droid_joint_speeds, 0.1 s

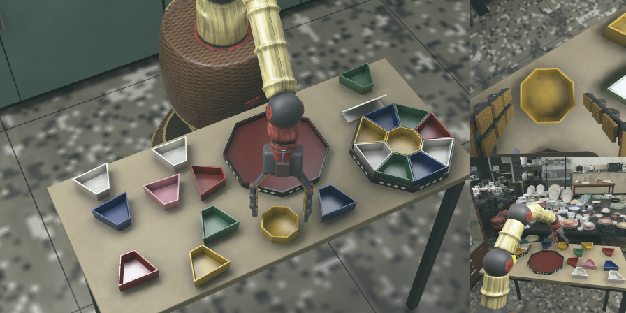R joints 20 26 18 75 -10 38 23, 743 -296 852, 32 -23 -92, -60 -80 0, 109. Torso joints 13. Camera 1572 -972 2439, -51 34 -79, 56 83 -1

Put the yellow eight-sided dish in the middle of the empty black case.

[0.00, 0.01, 0.01, 0.00, 0.00, -0.02, 0.01, 0.17, 0.000]
